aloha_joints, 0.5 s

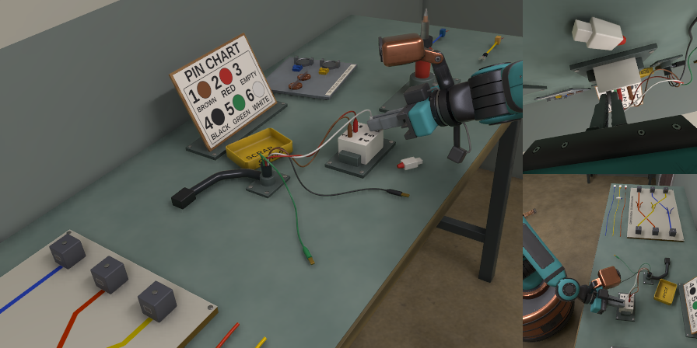R joints 39 2 122 95 36 -113, 687 -344 67, 91 2 -42, 0 100 3, 7. Camera 317 500 589, 51 -66 -56, -83 -55 -10
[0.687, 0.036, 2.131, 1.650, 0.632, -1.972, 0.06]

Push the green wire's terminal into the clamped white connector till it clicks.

[0.686, 0.036, 2.130, 1.647, 0.631, -1.967, 0.20]
